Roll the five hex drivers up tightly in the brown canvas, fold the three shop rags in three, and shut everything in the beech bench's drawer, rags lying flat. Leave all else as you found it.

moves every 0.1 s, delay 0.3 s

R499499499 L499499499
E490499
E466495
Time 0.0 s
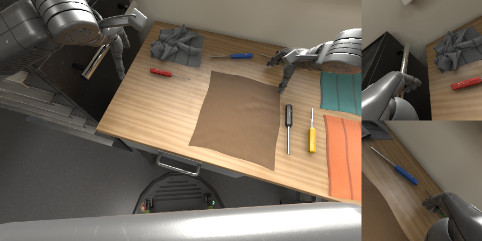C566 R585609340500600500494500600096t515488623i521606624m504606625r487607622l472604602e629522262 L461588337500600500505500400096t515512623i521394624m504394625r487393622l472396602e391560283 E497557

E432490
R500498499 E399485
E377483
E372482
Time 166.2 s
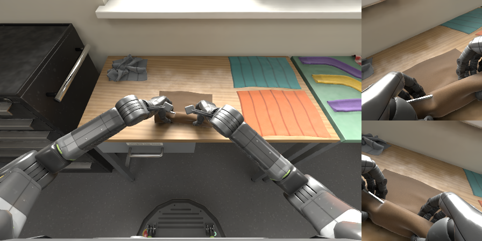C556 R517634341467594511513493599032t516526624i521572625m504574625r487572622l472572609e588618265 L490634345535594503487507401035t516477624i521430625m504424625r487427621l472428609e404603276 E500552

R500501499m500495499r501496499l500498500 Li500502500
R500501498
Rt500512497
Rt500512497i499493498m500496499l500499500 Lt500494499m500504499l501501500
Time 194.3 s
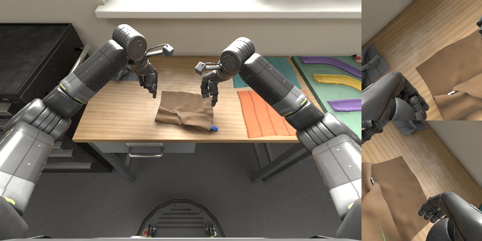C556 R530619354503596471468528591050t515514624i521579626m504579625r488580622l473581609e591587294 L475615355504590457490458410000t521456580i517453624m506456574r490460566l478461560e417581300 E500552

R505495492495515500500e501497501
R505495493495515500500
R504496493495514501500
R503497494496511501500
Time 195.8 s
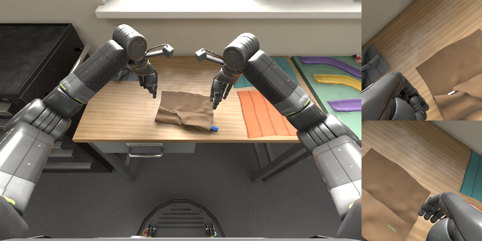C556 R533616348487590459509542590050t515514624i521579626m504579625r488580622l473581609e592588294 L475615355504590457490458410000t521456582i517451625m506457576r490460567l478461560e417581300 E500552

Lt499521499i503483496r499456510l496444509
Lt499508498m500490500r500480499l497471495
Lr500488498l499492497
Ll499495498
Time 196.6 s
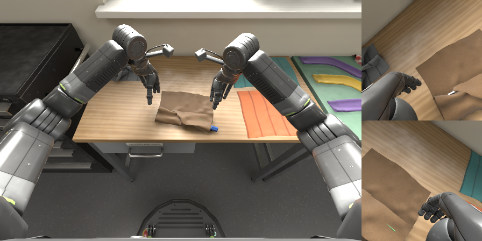C556 R533616348487590459509542590050t515514624i521579626m504579625r488580622l473581609e592588294 L475615355504590457490458410096t515512623i521394624m504394625r487394622l472397603e417581300 E500552

Rt500511500i500489500m500490500r500489500l500488500 Lt500488501i500510501m500510500r500512500l500509504
R499500499t500512500i500488500m500488500r500488500l500494500 L501500499501501500500t500489501i500512501m500512500r500512500l500511505
R499501499499500499500t501507499i500496499m500498500r500494500l500496500 L501501499502503500500t500489500i500512500m500512500r500512500l500511503
R499502499498501499500t500499500i500498500m500499500l500498500 L502502499503504501500t500487500i500511500m500512500r500512500l500512501
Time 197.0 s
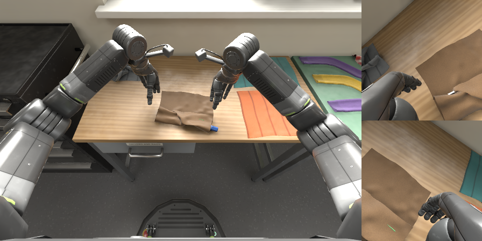C556 R533616348487590459509542590048t515515624i521578626m504578625r488579622l473580609e592588294 L475615355504590457490458410096t515509624i521396625m504395625r487395622l472399604e417581300 E500552

R499501499498501500500t500501500i500498500m500499500r500499500l500496500 L502502499503505501500t500488500i500511500m500512500r500512500l500511500
R499502499498500500500t501513497i500491498m500495499 L503502498503506500500t500489500i500511500m500512500r500512500l500510499
R500502499498500499500t500501500i500499500m500499500l500499500 L502502498503506500500t500490500i500511500m500512500r500512500l500510500
R499502500498500499500t500504499i500498500m500499500 L502502498504505500500t500491500i500512500m500512500r500512500l500505500
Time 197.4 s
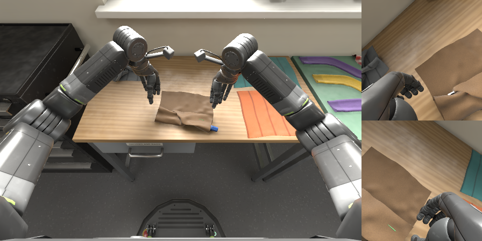C556 R533617348487590458510544589029t515525624i521569625m504570625r488568622l473571609e591588294 L476616355502591459487460409066t515493624i521412626m504411625r488412621l473416610e416582299 E500552

R499502500498501499500t499495502i500503501 L502502499504505500500t500491500i500506500m500505500r500505500l500504500
R499503499498501499500t500497501 L502503499503505500500t500497500i500506500m500505500r500505500
R500503499498500499500 L503502499503505500500t500497500
R500503499498500500500t500499500i500501500 L503502498504505500500t500496499i500504499m500503499r500502500
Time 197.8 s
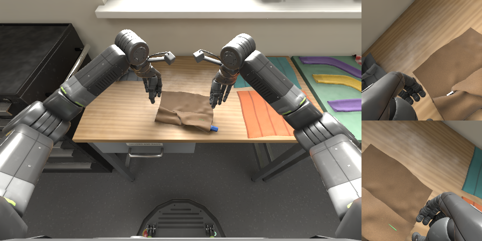C556 R533618348488588454511547588020t515530623i521564625m504567625r488567622l473569609e589588295 L477618355498593464479465409035t515479624i521429626m504429626r488429622l473429609e415583298 E500552

R499502499498501500500 L503502498504506500500t500499500i500501500m500501500
R499502499498501499500 L502503499503506500500t500499500
R499502500498500499500 L502503499503505500500
R500503500498500499500 L502503499503505500500
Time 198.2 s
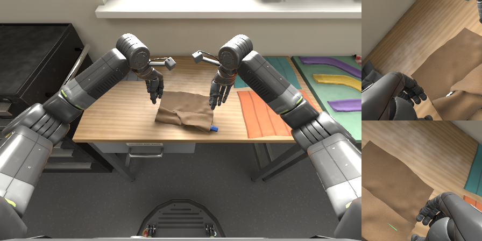C556 R533620348488587452512549586024t515527624i521566625m504567625r488567622l473569609e588588295 L478619355496595469472469409026t515474624i521434625m504432625r488432622l473430609e415584298 E500552

R500503499498500500500 L503502498504505500500
R499502499498500500500 L503502498504505500500
R499502499498501499500 L502502498503505499500
R499502499498501499500 L502502499503506499500
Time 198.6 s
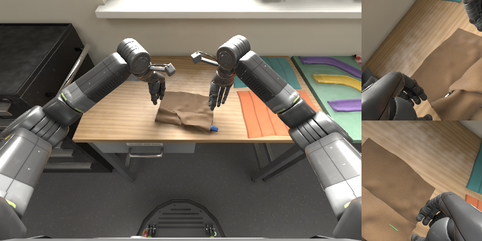C556 R532621348489585449513552584024t515527624i521566625m504567625r488567622l473569609e587588296 L479621355493596474465473410026t515474624i521433626m504432626r488432622l473430609e414585297 E500552

R499503500498500500500 L502502499504506499500
R500503500498500500500 L502503499504505500500
R500503499498500499500 L502504499503504500500
R500503499 L502504499502504500500
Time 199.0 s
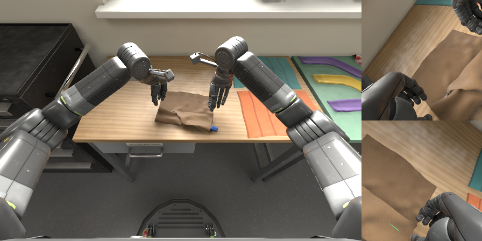C556 R532623348489584446514555582024t515527624i521566625m504567625r488567622l473569609e586588297 L480622355492598480457478412026t515474624i521433626m504432626r488432622l473430609e413586295 E500552

R500504499499500500500 L502505498502503499500
R500505499 L501506498
R499506498 L501507499
R500507498 L500508500
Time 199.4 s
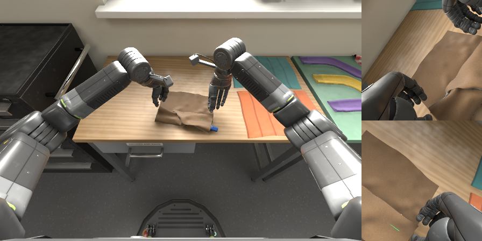C556 R532624348490582444514557581024t515527624i521566625m504567625r488567622l473569609e585588297 L481624355491598484452481414026t515474624i521433626m504432626r488432622l473430609e412587295 E500552

R500507499 L500509499
R500506499 L500508499
R500506499 L501508499
R500506498 L501508499
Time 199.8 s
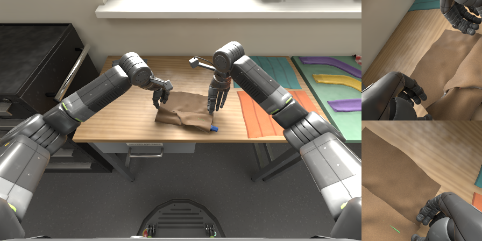C556 R532628347490582444514557581024t515527624i521566625m504567625r488567622l473569609e585590296 L481628355492598485451483415026t515474624i521433626m504432626r488432622l473430609e412589293 E500552

R500506498 L500508499
R500505497 L500506499
R500504496 L500504499
R500502494 L500502499
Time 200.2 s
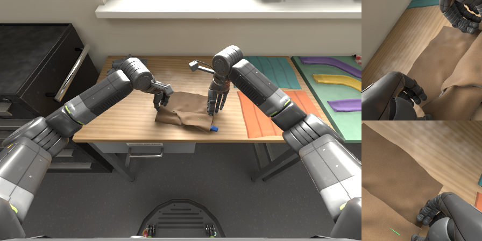C556 R532631347490582444514557581024t515527624i521566625m504567625r488567622l473569609e584591295 L481632355492598485451483414026t515474624i521433626m504432626r488432622l473430609e412591293 E500552

R499500492 L500501499
R499499491
R499500491
R499500492
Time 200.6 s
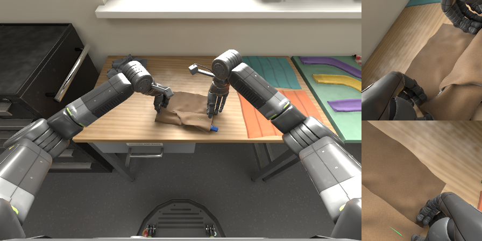C556 R532633346490582444514557581024t515527624i521566625m504567625r488567622l473569609e585592294 L481634355492598485451483414026t515474624i521433626m504432626r488432622l473430609e413591292 E500552

R499499493
R499498494
R499499495
hold
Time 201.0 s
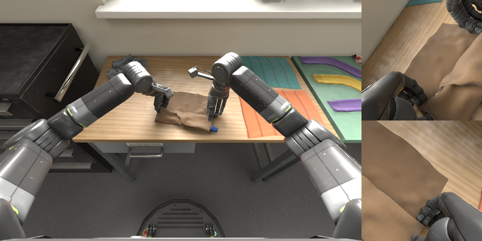C556 R531633342490582444514557581024t515527624i521566625m504567625r488567622l473569609e587593293 L481634355492598485451483414026t515474624i521433626m504432626r488432622l473430609e413591292 E500552

hold
hold
hold
hold
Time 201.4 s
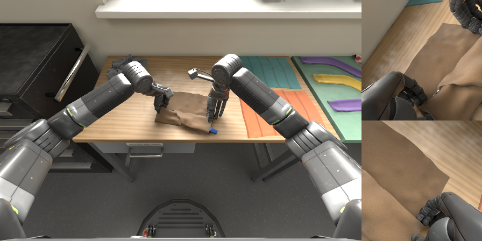C556 R531633341490582444514557581025t515527624i521566625m504567625r488567622l473569609e587594293 L481634355492598485451483414026t515474624i521433626m504432626r488432622l473430609e413591292 E500552

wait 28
Rt500503500i500498500m500499500r500497500l500498500 L501499499t500498500i500503500m500503500r500502500l500502500
R500500500t500505500i500495500m500496500r500494500l500495500 L502499499t500495500i500506500m500506500r500505500l500505500
R500501501t500505500r500494500 L502499498i500506500r500505500
R500501502t500505500i500495500m500496500r500494500l500495500 L502498498t500496500i500506500m500506500r500505500l500505500
R500500502t500504500i500495500m500496500r500494500l500496500 Lt500496500i500506500m500506500r500505500l500505500
R500500501t500504500i500495500m500496500r500494499l500496500 L502499499t500496500i500506500m500506500r500505500l500505500
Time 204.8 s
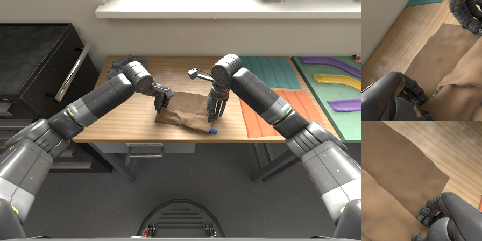C556 R531633341490582444514557581018t515531624i521563625m504564625r488563622l473566609e587594293 L482634355492598485451483414019t515471624i521437626m504436626r488435622l473434609e413592292 E500552

R501500501t500505500i500494500m500496500r500494499l500496500 Lt500495500i500507500m500506500r500505500l500505500
R501500501t500505500i500494500m500496500r500495500l500496500 L501499499t500495500i500507499m500506499r500505500l500505500
R500500501t500505500i500494500m500496500r500496500l500496500 Lt501495500i500508498m500506499r500505500l500505500
R500500501t500505500i500494499m500495500r500495500l500496500 Lt501494500m500506500r500505500l500505500
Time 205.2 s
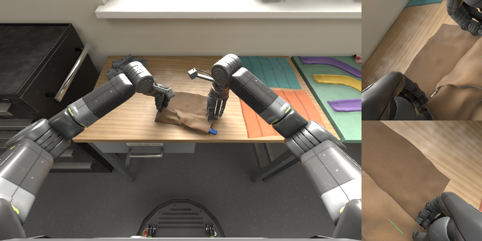C556 R531634342490582444514557581008t515536625i521557626m504559625r488555622l473560609e586594293 L482634355492599485451483414007t514466624i521444626m504444626r488442622l472440609e413592292 E500552

Rt500506499i500493498m500495500r500495500l500496500 Lt501494500m500505500r500505500l500505500
R500500500t500507499m500495500l500495500 Lt500492500i500504499r500505500l500505500
Rt500505499i499497499m500495500l500495500 Lt501491497r500504500l501504500
R500499499t501502499m500495500l500496500 Lt502482493i499510496m501506497
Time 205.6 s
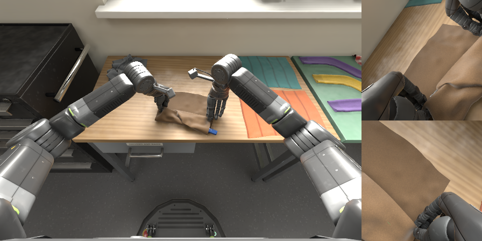C556 R531634343490582444514557581000t515539625i521552626m504554625r488549622l473555609e586594293 L482634355492598485451483414000t515463625i521449626m504450626r487448622l472446609e413592293 E500552

Rt501510497i499493498m500499499 Lt503474489i498515494m501509496
Rt502516494i499490496m500498498 Lt503473489i498515494
Rt503520493i499489496
Li500515494
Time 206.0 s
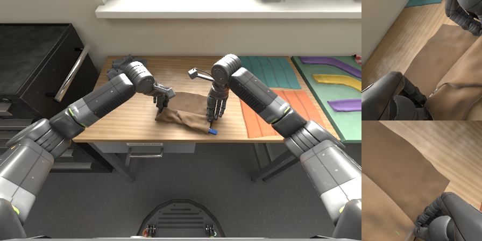C556 R531634343490582444514557581000t514540625i521552626m504548626r488547622l472550609e586594293 L482634355492598485451483414000t514461625i521449626m503451626r487453622l473451609e413592292 E500552

Rm501497498 Lm502507496
Ri499489496
Rt504516494
Rt504517493 L500498499
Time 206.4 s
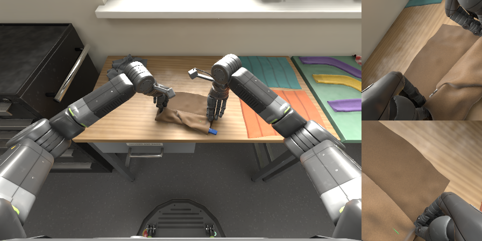C556 R531634343490582444514557581000t513545624i521550626m504551625r488547622l472549609e586594293 L482634355492598485451483414000t513460625i519449626m502452626r487453622l473451609e413592293 E500552

R500498499t504516494 L500497498
R500496498t503509497i498493497m500496498 L500496498
R500494498t503508497 L500494498
R500492498t503509497 L500493498
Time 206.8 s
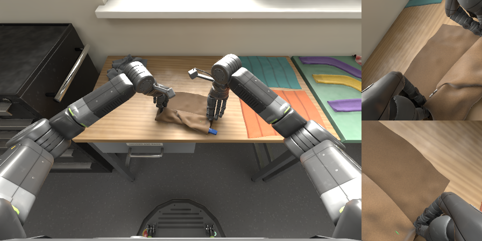C556 R531634343490582444514557581000t513546624i522550625m505551626r488547622l472549609e586594293 L482634355492598485451483414000t513460625i519449626m503452626r487453622l473451609e413592292 E500552

R500492498 L500492498
R500493497t504513496i500495498m500496498 L500493498
R500494498 L500494498
R500496498t504514495i499494498 L500495498
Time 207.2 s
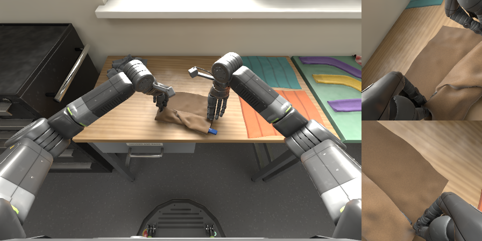C556 R531632343490582444514557581000t512543624i521547625m504551625r488547622l472549609e586593293 L482631354492599485451483414000t513460625i520449626m503452626r487453622l473451609e413591293 E500552

Rm500495498
R500499499t504515494i499493497
Rt505517493i499491496m501494497
Rt505518493i498489496m501493497
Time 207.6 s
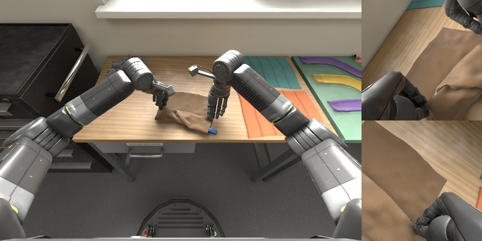C556 R531630342490582444514557581000t512545624i521548625m503551626r488547622l472549609e587593293 L482630354492599485451483414000t513460625i520449626m503452626r487453622l473451609e413590293 E500552

Rt505520492i498488495
hold
Rt506520491
Rm502492496
hold
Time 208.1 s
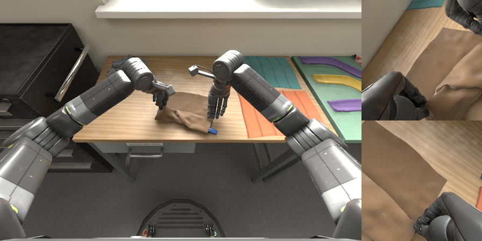C556 R531630342490582444514557581000t512547624i522548625m503552626r488547622l472549609e587593293 L482630354492598485451483414000t513460625i520449626m503452626r487453622l473451609e413590293 E500552

Rt502495501i498503501m501499499r500504500l500504500
Ri499504501
Rt501496500m499499499
Rt502499500
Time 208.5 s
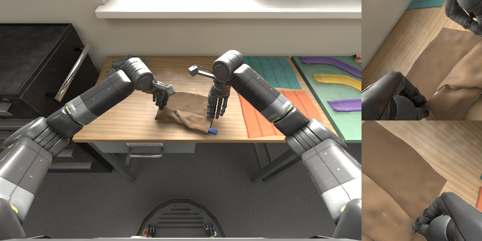C556 R531630342490582444514557581000t513546624i522548625m504552626r488548622l473550609e587593293 L482630354492598485451483414000t513460625i520449626m503452626r487453622l473451609e413590293 E500552

Rt502500500i501502501
Rt502501500
hold
Lt504475490
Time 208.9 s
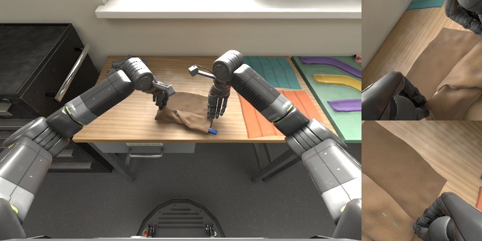C556 R531630342490582444514557581000t512544623i522548625m503552626r488551622l472553609e587593293 L482630354492598485451483414000t513460625i520449626m503452626r487453622l473451609e413590293 E500552

hold
Ri500501500
hold
Rt501501499m501498500
hold
Rt501501499 L499499499
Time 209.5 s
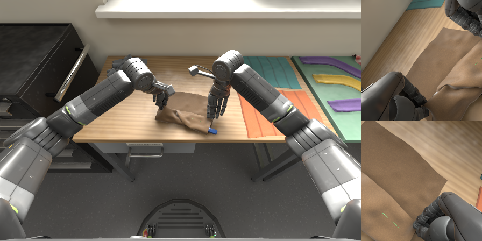C556 R531630342490582444514557581000t512545623i522550625m503552626r488551622l472553609e587593293 L482630354492598485451483414000t513460625i520449626m503452626r487453622l473451609e413590293 E500552

R499498498 L499498498
R499497497502500499500m500499499 L499497497501499500500
R500496496503500499500 L498496496502498499500
R500495496504500499500 L497496495503497499500
R500494495505500499500 L496495494503497498500e491499496
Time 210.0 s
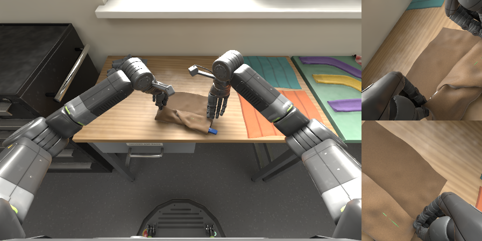C556 R531630342490583445515556581000t513544623i523550625m504551626r488551622l472553609e587593293 L482630353492599485452483414000t513460625i520449626m503452626r487453622l473451609e412590293 E500552

R500494494506500499500e508499498 L496494494503497498500
R499494494506500499500 L496494494504496498500
R499494495506500499500 L496494493504496499500
R500494495506501499500 L496494493503496499500
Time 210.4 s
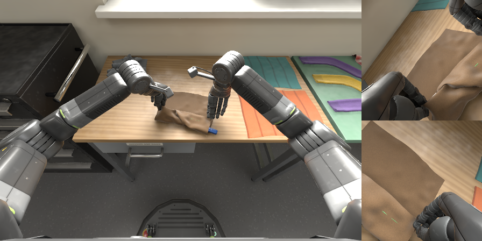C556 R531628341491586450515551585000t513544623i523550625m504552626r488551622l472553609e588593292 L481628352494599489455487412000t513460625i520449626m503452626r487453622l473451609e410590291 E500552

R500494494505500499500 L496494493503496498500
R500494494505500499500 L496495493504496498500
R500494494505500499500 L497495493503497499500
R500495495505500499500 L497495495503497499500
